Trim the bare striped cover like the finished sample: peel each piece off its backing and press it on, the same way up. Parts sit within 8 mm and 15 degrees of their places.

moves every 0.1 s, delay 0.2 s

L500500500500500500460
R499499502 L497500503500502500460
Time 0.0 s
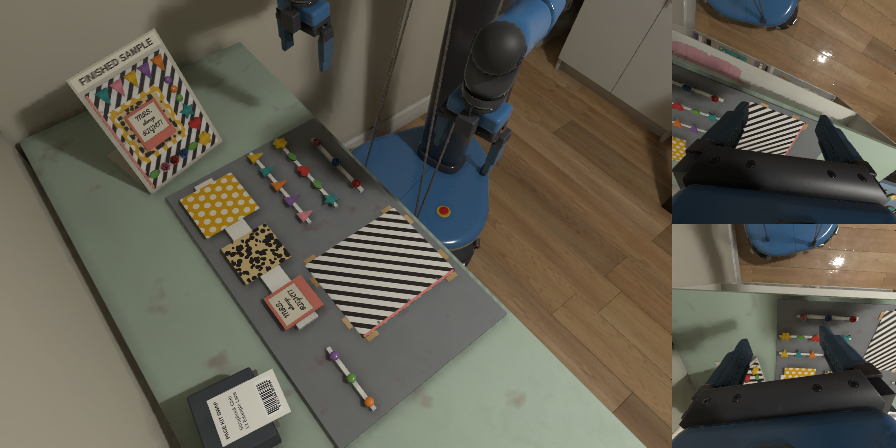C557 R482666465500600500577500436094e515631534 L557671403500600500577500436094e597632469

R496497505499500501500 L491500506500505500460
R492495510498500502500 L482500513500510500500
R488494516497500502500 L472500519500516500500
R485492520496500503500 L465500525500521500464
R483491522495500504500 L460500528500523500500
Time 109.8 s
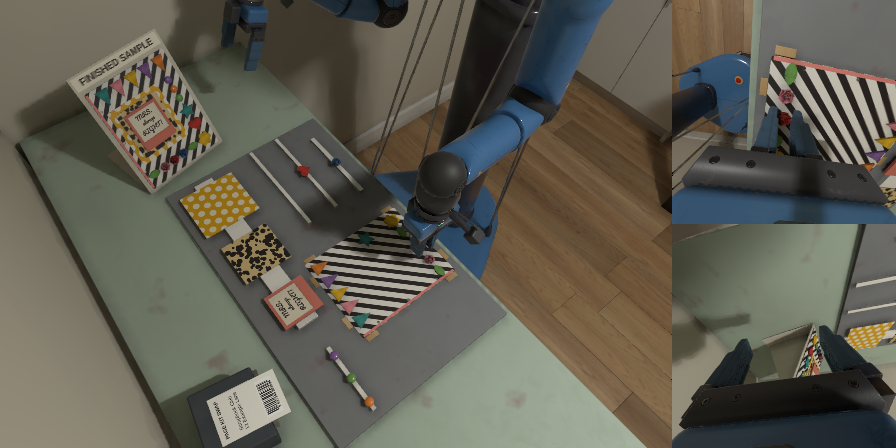C557 R441684487470593478559500419094e527668513 L541711377500600500420500440020e594668434

L500505499
L501510499
L501509500
L500506500500500500510
L500503500500500500507
hold
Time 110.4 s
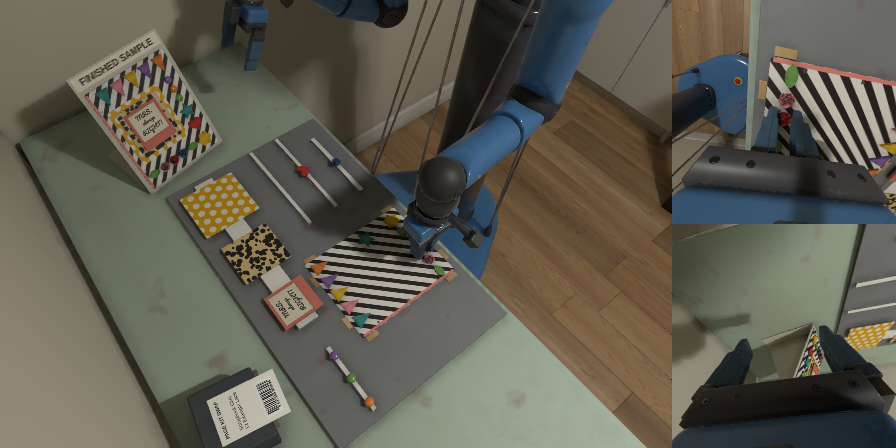C557 R441684487470593478559500419094e528668513 L541714377500600500420500440020e595668434

hold
L500498500
L500492500
L500486499499500500486
L500489491493500501500
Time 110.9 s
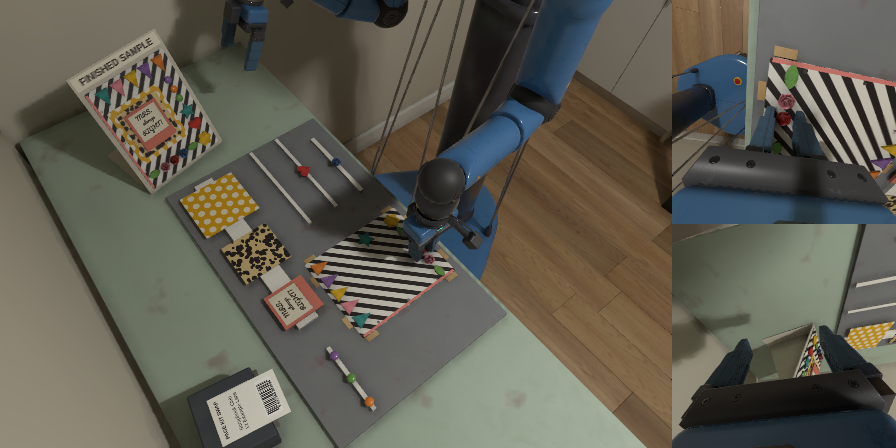C557 R441684487470593478559500419094e528668513 L541714377500600500420500440027e595668434

L499495485488500502500
L499498489491501502500
hold
hold
L500500500500500500493
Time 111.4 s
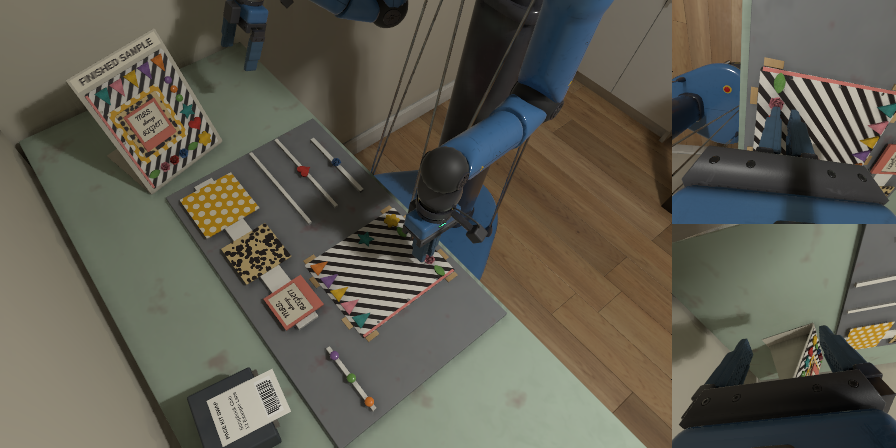C557 R441684487470593478559500419094e528668513 L540711372498599488420491441013e596667436

hold
hold
hold
hold
L500502500
L500505500
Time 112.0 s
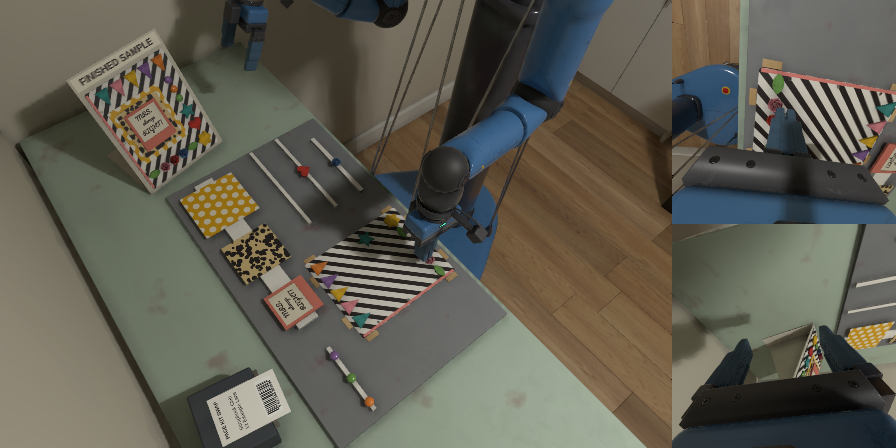C557 R441684487470593478559500419094e528668513 L540711372498599488419491441002e596667436

L500506500
L500505500
L500499500
L501496500
L500497500
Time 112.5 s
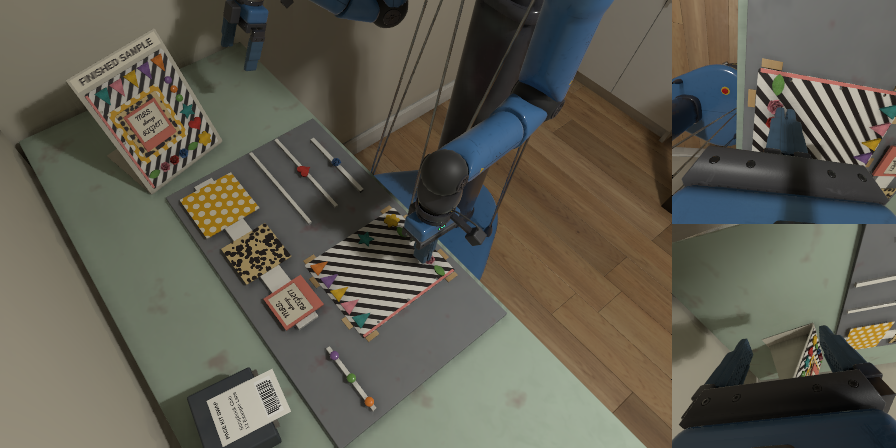C557 R441684487470593478559500419094e528668513 L540713372498599488419491441002e597667436

L500501500
L500505500
L500506500
L500504501
hold
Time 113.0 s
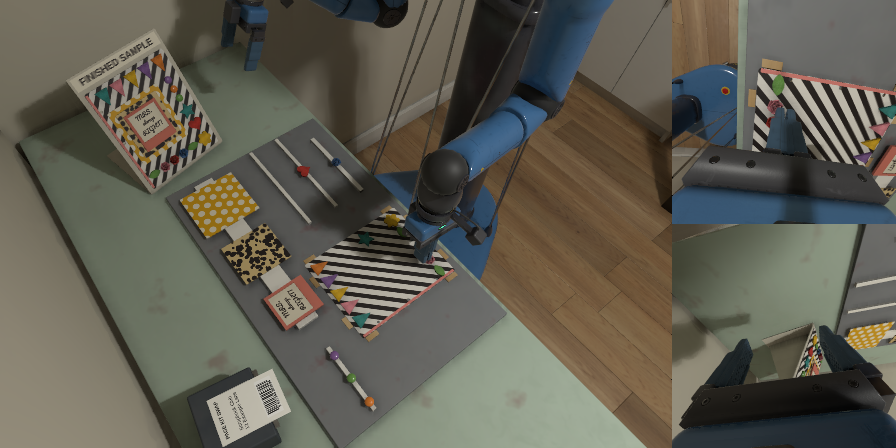C557 R441684487470593478559500419094e528668513 L540713372498599488419491441003e597667436

hold
L500497500
L500490501500499499533
L496488506500499500500
L491490513501500500500
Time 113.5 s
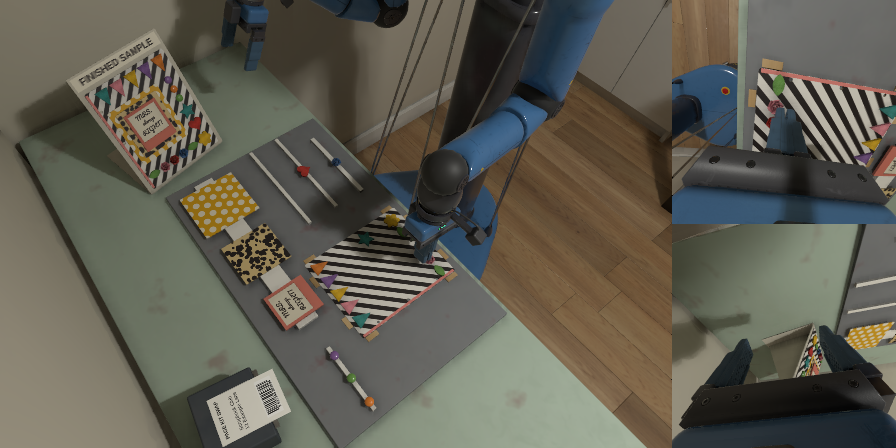C557 R441684487470593478559500419094e528668513 L541712372498599488419491441002e597667436

L484492523502500500500
L478494532502500500500
L473497539502500500500
L470499543503500500500
L469500545503500500500
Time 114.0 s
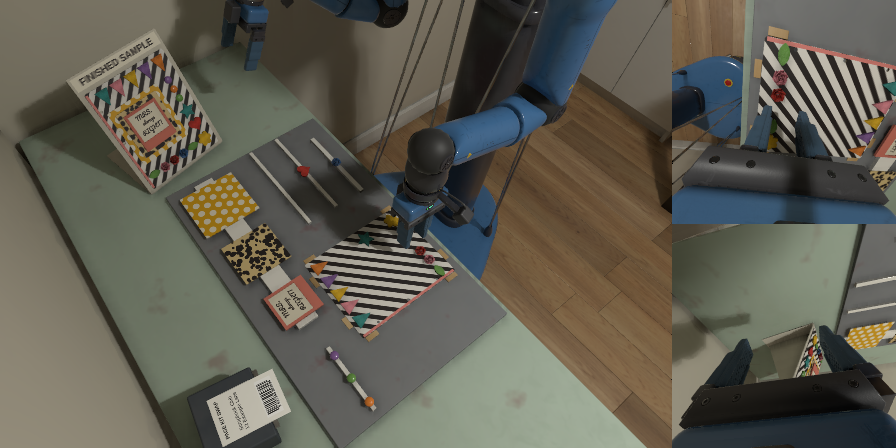C557 R441684487470593478559500419094e527668513 L532707384499599489420493441035e598667432

L468500546504500500500
L468500545504500500500
L469500545503500500500
L469500546503500500500
L469500545504500500500
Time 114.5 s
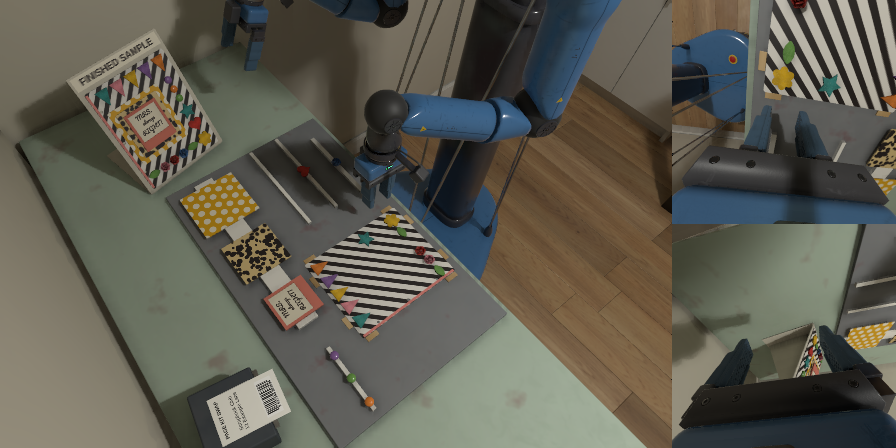C557 R441684487470593478559500419094e527668513 L515707409500600494420496440035e591668426

L471500541504500500500
L474501536503500500500
L482501527
L489501517502500500500
L494501508
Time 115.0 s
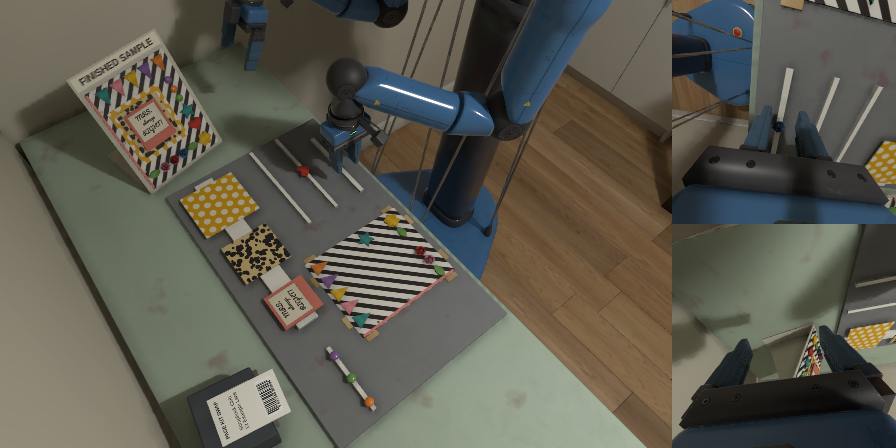C557 R441684487470593478559500419094e527668513 L501707429500600498420499440035e579668426

hold
L500500500
hold
hold
L500505501
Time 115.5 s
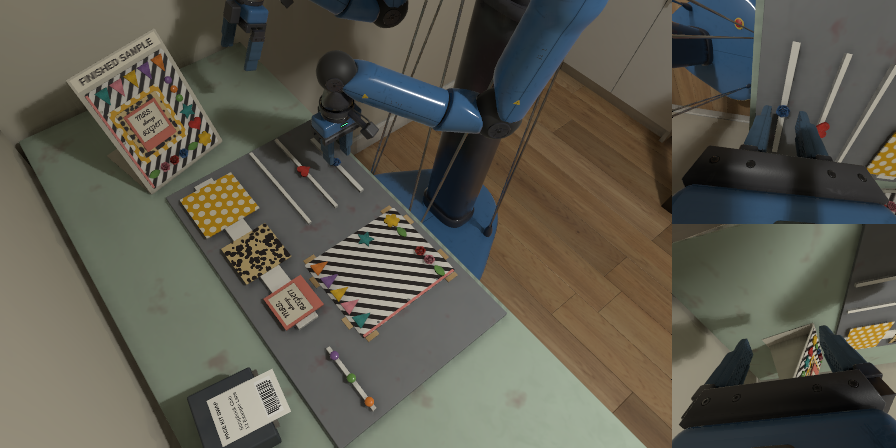C557 R441684487470593478559500419094e528668513 L498708434500600500420500440035e575668426

L500510501
L500512500
L501511500
L501508500
L500504500
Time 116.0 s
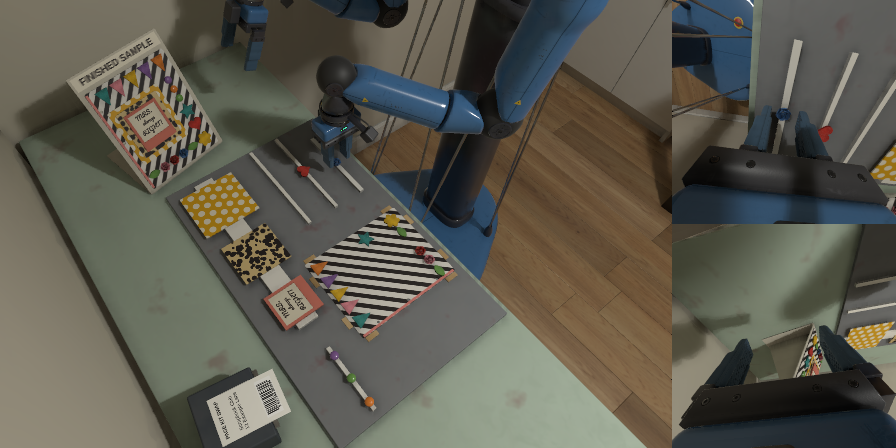C557 R441684487470593478559500419094e527668513 L498711434500600500420500440035e576668426

L500502500
hold
L500500500
L500500500500500500480
hold
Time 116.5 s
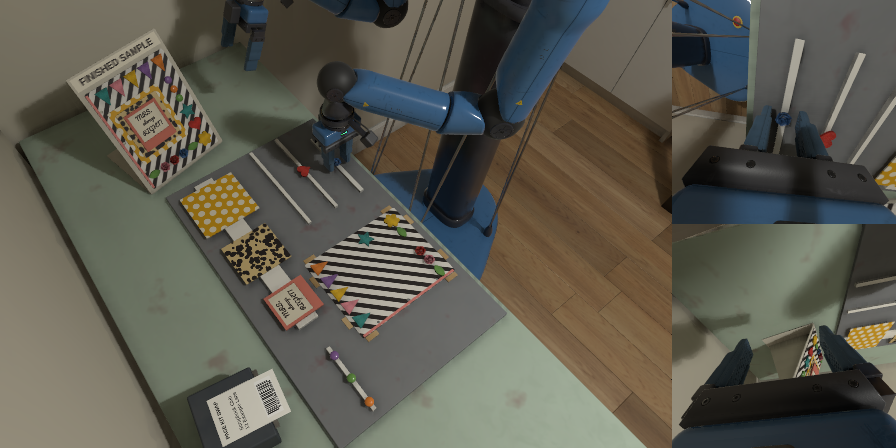C557 R441684487470593478559500419094e527668513 L498714434500600500420500440035e577668426

hold
hold
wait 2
L500499500
L500497500
L500495499
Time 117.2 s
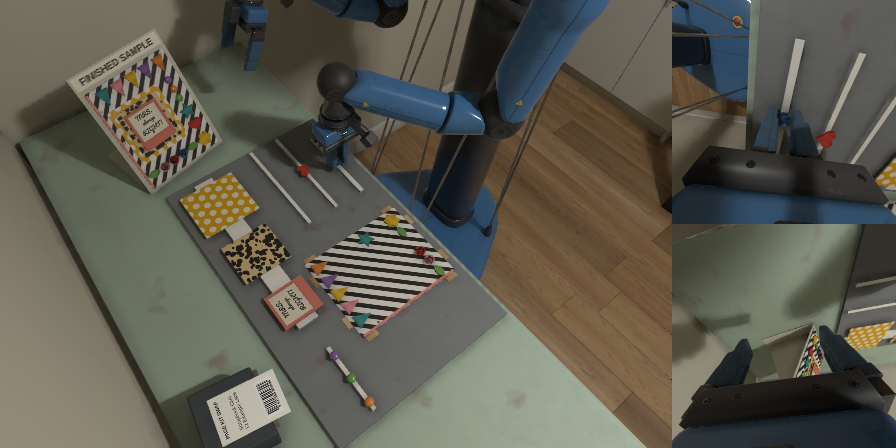C557 R441684487470593478559500419094e528668513 L498714434500600500420500440020e577668426

L504491495
L508487490
L515488481
L520491473
L525495467
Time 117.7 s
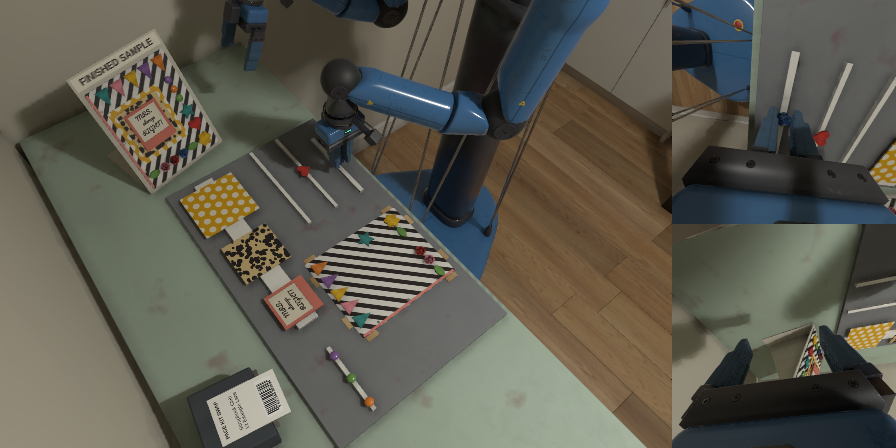C557 R441684487470593478559500419094e527668513 L502709429500600500420500440020e580668426

L527497464
L528499463
L528500462
L529500462
L529500462
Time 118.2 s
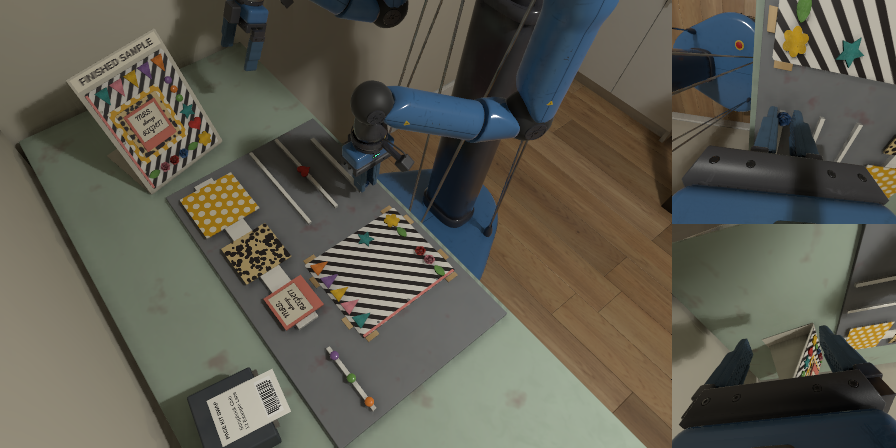C557 R441684487470593478559500419094e528668513 L515707412500600501420500440020e590668426

L528501462
L528503463
L526504466
L523506469
L516507477
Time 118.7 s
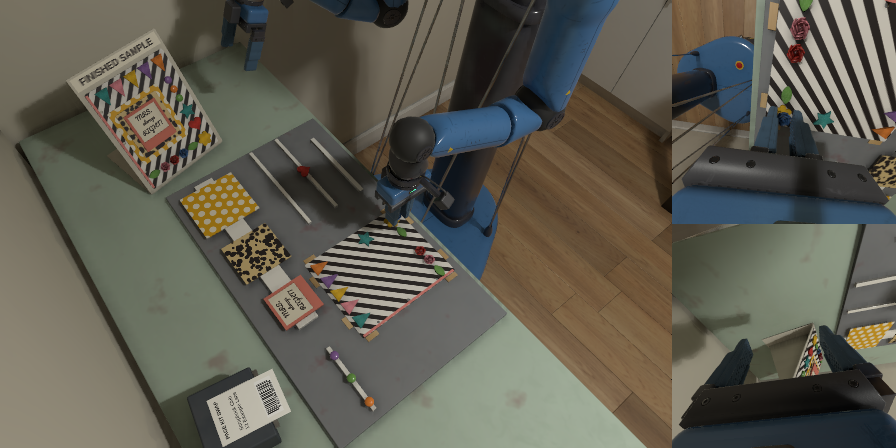C557 R441684487470593478559500419094e528668513 L532708389500600501420500440020e597668432

L510507486
L505505493
hold
hold
hold
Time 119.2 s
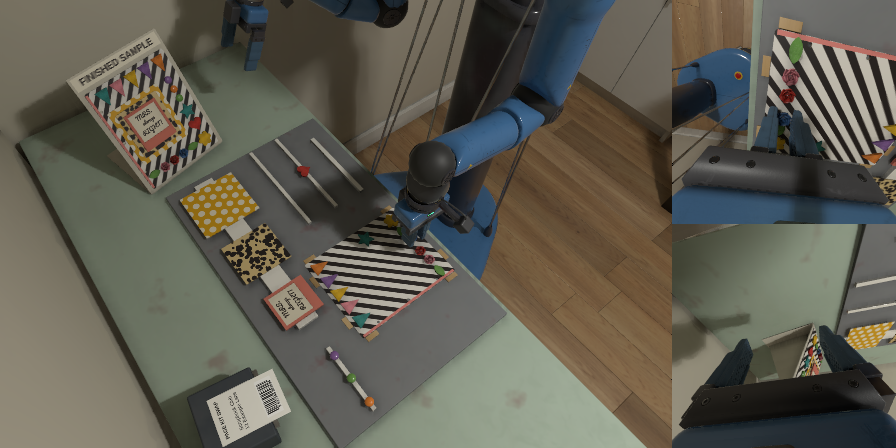C557 R441684487470593478559500419094e527668513 L537711382500600500420500440020e596668434

hold
L500506500
L500511500
L500509500
L500506500500500500510
L500503500500500500507
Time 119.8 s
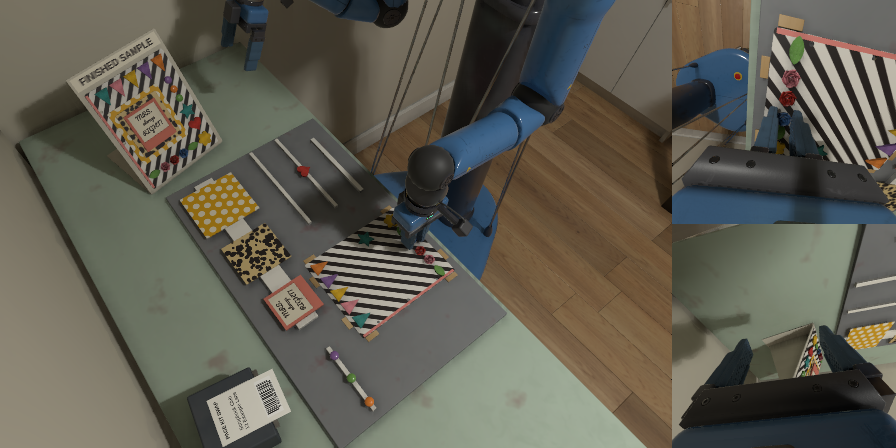C557 R441684487470593478559500419094e528668513 L537714382500600500420500440020e596668434

hold
hold
L500498500
L500492500
L500486498499500500486
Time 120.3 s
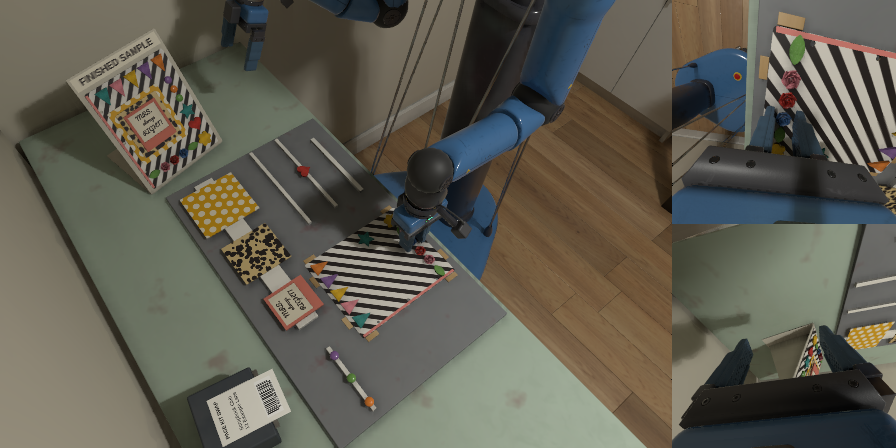C557 R441684487470593478559500419094e528668513 L537715382500600500420500440027e596668434

L500489491493500501500
L499495485488500502500
L500498490492500501500
L500499496
L500500499499500500500
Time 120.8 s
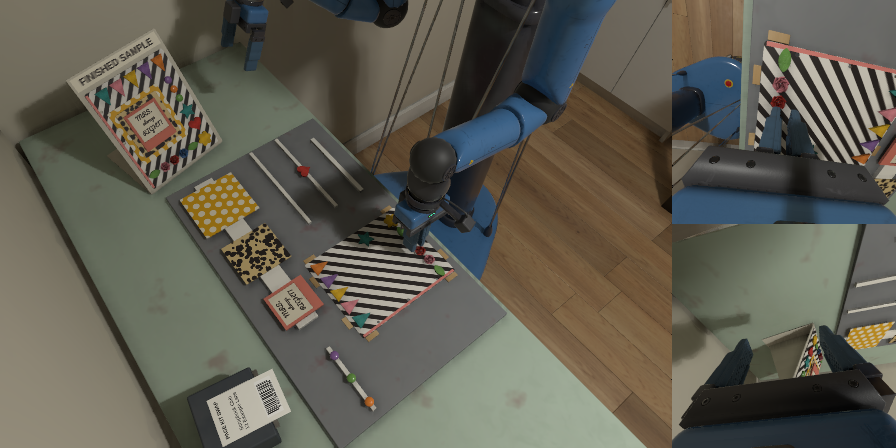C557 R441684487470593478559500419094e528668513 L536711378498599489420492441013e597667435

L500500500499501500493
hold
hold
hold
L500500500
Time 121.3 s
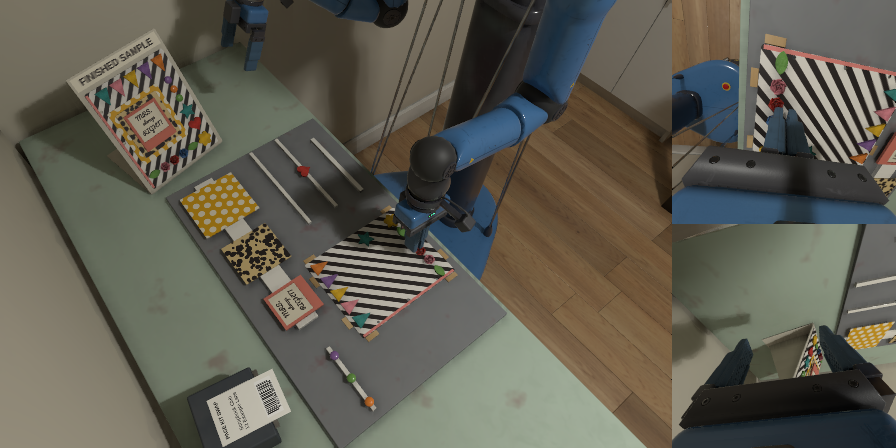C557 R441684487470593478559500419094e528668513 L536711378498599487419491441002e598667435

L500502500
L500505500
L500507500
L500505500
L500499500
L500496500
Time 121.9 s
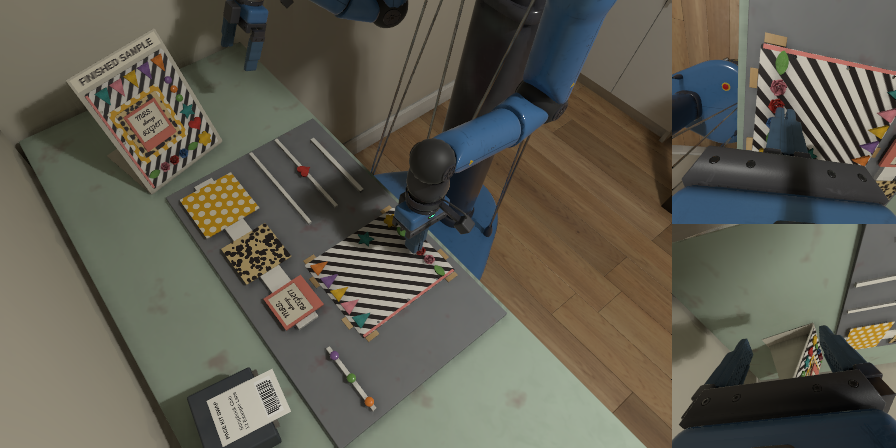C557 R441684487470593478559500419094e528668513 L536713378498599487419491441003e598667435

L500497500
L500501500
L500505500
L500506500
L500505500
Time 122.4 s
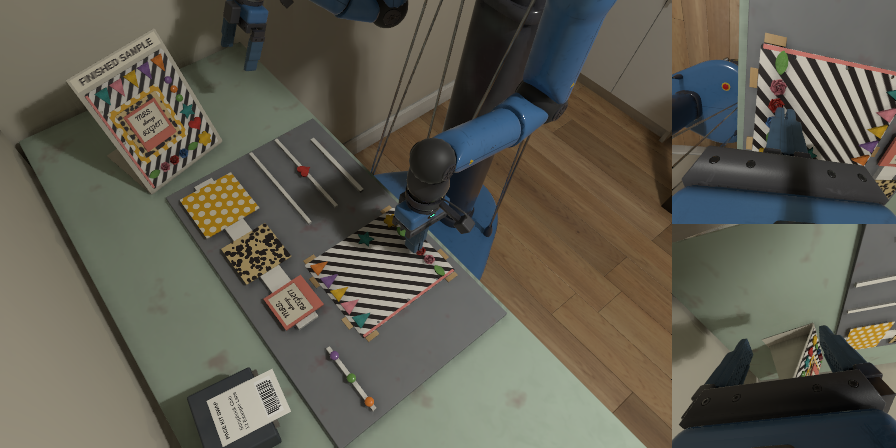C557 R441684487470593478559500419094e528668513 L536712378498599487419491441002e598667435

hold
hold
L500497500
L500491501500499500540
L495488504500496501540
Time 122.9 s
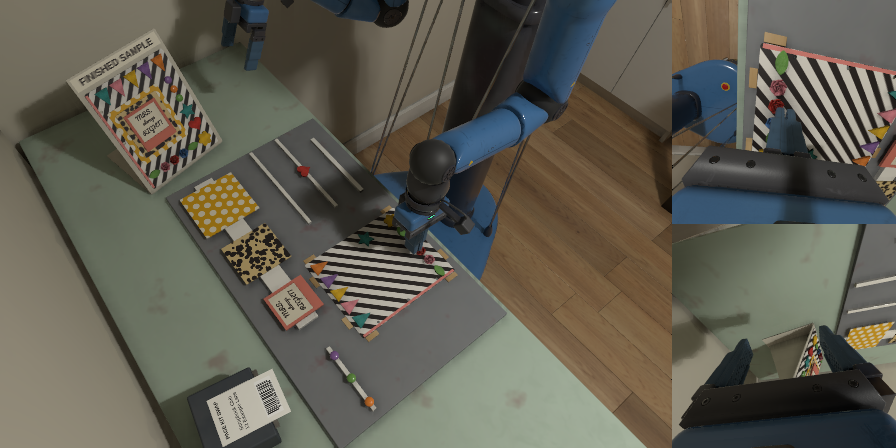C557 R442684487470593478559500419094e528668513 L536713378498599487419491441002e598667435

L490489509501492501540
L482492516502486501540
L475495523502480502539
L469497528502475502500
L465498531503472503500
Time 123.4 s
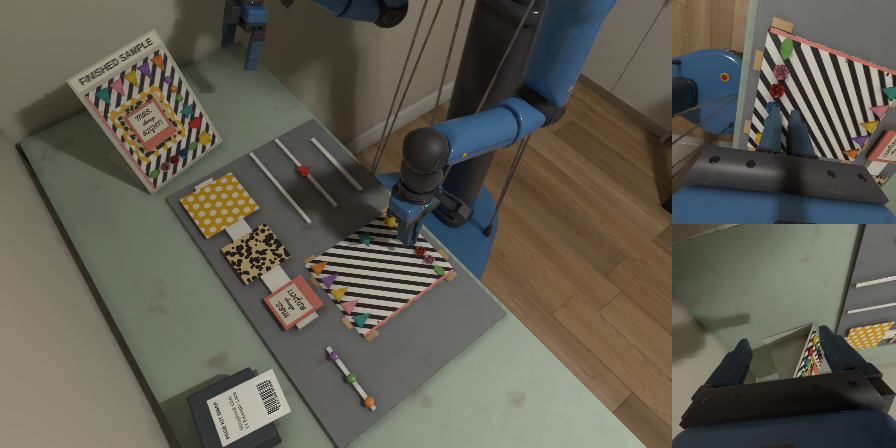C557 R441684487470593478559500419094e527668513 L532708382499599489428491431021e597668433

L465500532503472503500
L465500532503472502500
L465500532503471502500
L464500532503471502500
L464500532503472502500
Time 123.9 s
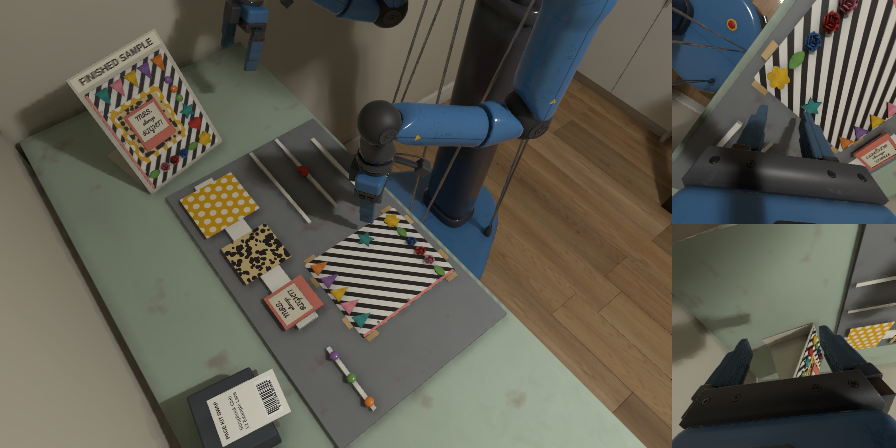C557 R441684487470593478559500419094e527668513 L512707400500600492476492403046e585669425

L464499532503472502500
L464499532504471502500
L465500532503472501500
L468501529503474501500
L471501525503477501500
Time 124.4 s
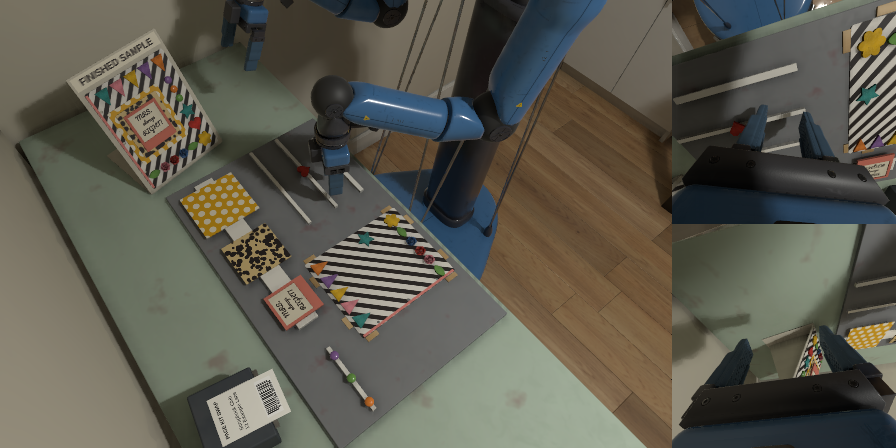C557 R441684487470593478559500419094e528668513 L492707418500600497530497405046e568667424

L479501518502483500500
L487500511501489500500
L494500506
hold
hold
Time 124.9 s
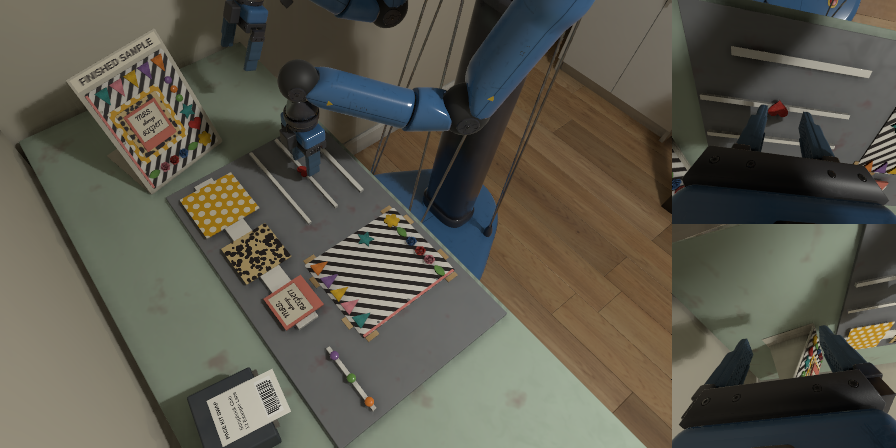C557 R441684487470593478559500419094e527668513 L481708428501600500559499419046e559664426

hold
hold
L500506500
L500512501
L500514501
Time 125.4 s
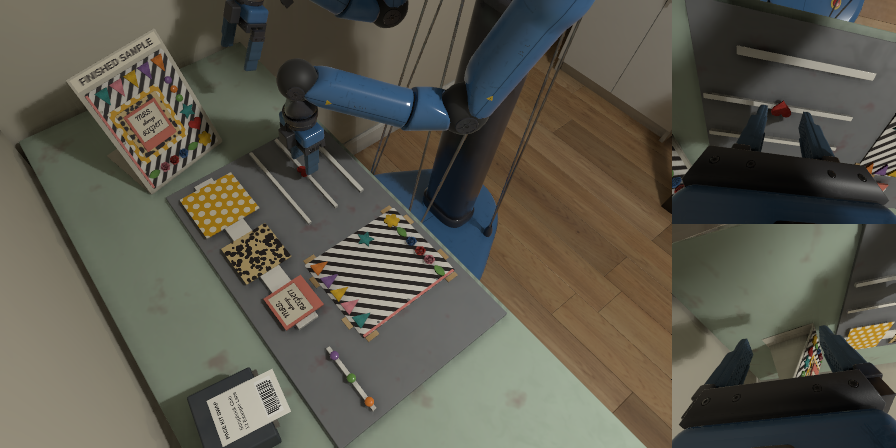C557 R441684487470593478559500419094e528668513 L480708429500600500559500419046e559664426

L500513500
L501509500
L500505500
hold
hold
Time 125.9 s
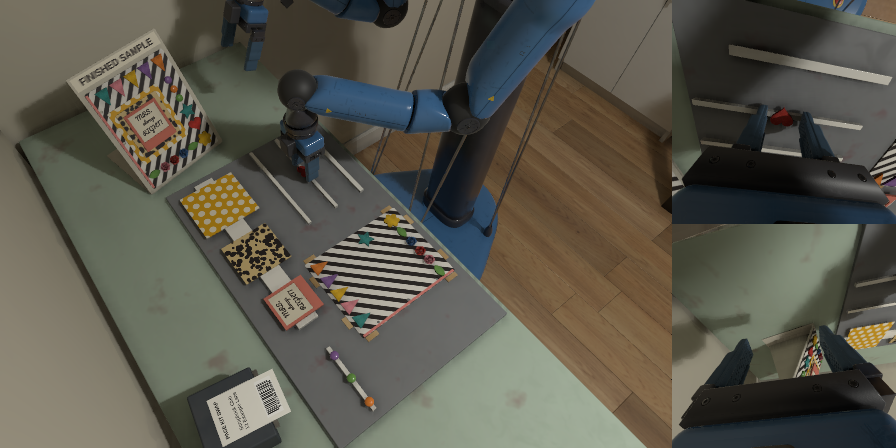C557 R441684487470593478559500419094e527668513 L480714429500600500559500419046e560665426

L500500500500499500480
hold
hold
hold
hold
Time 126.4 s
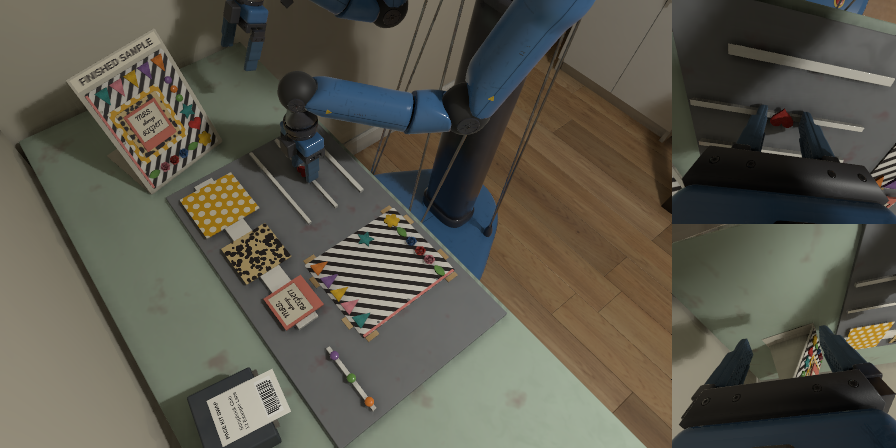C557 R441684487470593478559500419094e527668513 L480715429500600500560500420046e559665426

hold
L501499500
L501497500500500500494
L501495499
L504491496
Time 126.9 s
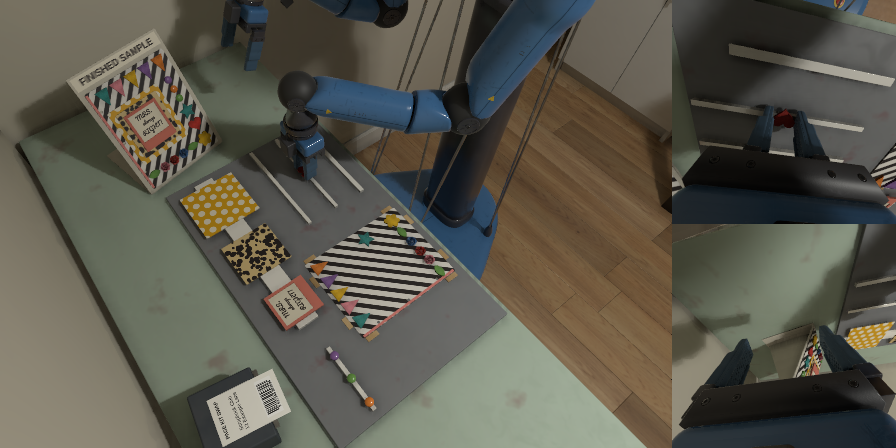C557 R441684487470593478559500419094e527668513 L480714429500600500560500420031e560665426

L510488491
L518488482
L526490475
L531494470
L534498467
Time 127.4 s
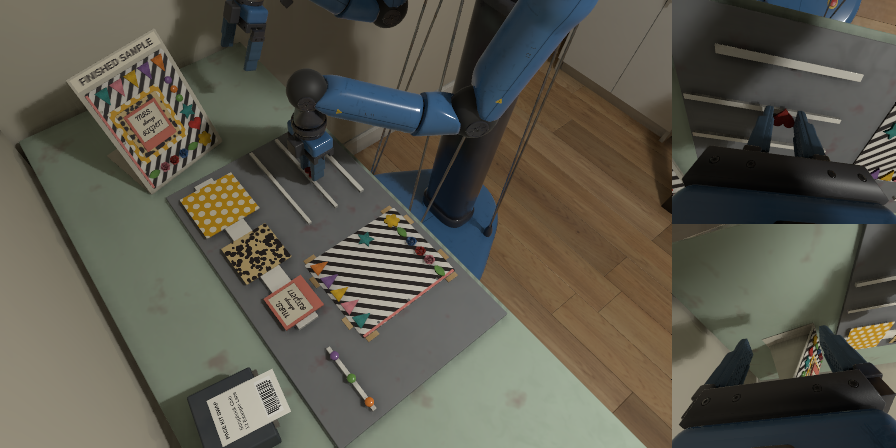C557 R441684487470593478559500419094e527668513 L488709421500600500560500420031e566666424

L535500466
L535500466
L535501466
L534502466
L532504468
